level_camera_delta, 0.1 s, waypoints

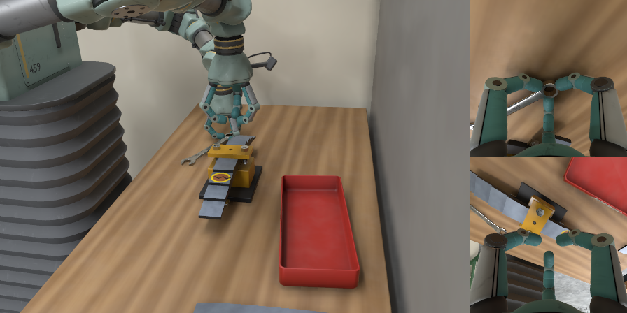R -20 356 905, 1 100 0, -21 0 -98, 27, tips 0 -21 133, 18 11 132, -18 11 132. L -41 529 1207, 5 100 6, 60 -8 80, 23, tips 0 20 131, 16 -10 130, -17 -10 130. Base. Camera 1368, -2 44 90, 100 4 0

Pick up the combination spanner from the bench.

R493500499499500498501t500500500i500500500m500500500 L500476500501500500485t500488493i484510489m516509489 B500500500
